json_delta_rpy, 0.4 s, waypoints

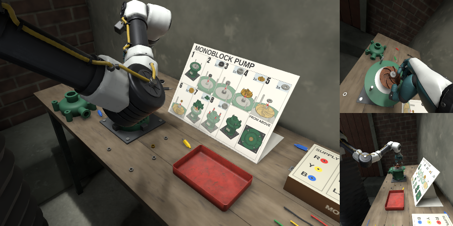R 487 -385 227, -8 15 -98, 89 45 0, 20, tips 17 23 106, 17 72 108, 6 43 74, -10 40 66, -21 39 59. Base. Camera -301 -446 592, 82 -7 -57, -10 -100 -1

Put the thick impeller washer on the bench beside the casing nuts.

{"arm": {"position": {"x": 20.9, "y": 17.8, "z": -31.8}, "rotation": {"roll": -0.2, "pitch": -0.2, "yaw": -3.3}, "grip": 0.16, "thumb": {"thumb_x": 0.0, "thumb_y": 5.0, "thumb_z": 0.0}, "index": {"index_x": 0.0, "index_y": -5.0, "index_z": 0.0}, "middle": {"middle_x": 0.0, "middle_y": 0.6, "middle_z": -0.5}, "ring": {"ring_x": -0.8, "ring_y": -0.1, "ring_z": -0.1}, "little": {"little_x": -0.3, "little_y": 0.2, "little_z": -0.6}}, "base": {"forward": 0.2, "left": 0.0, "turn_left": 0.0}}
